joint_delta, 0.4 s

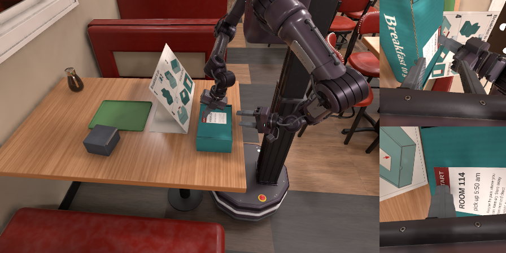R joints 28 -1 -87 86 -51 -83 46, 272 135 99, 38 2 -93, -92 -4 -38, 0. L joints -52 46 -57 97 66 36 -53, 114 193 142, 92 -31 -25, 27 1 96, 52. Torso joints 864. Base. Camera 186 971 835, 14 -71 -69, -99 -15 -4

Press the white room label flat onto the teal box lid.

R501501498498501505500500 L445541522506553530554508 B500500500
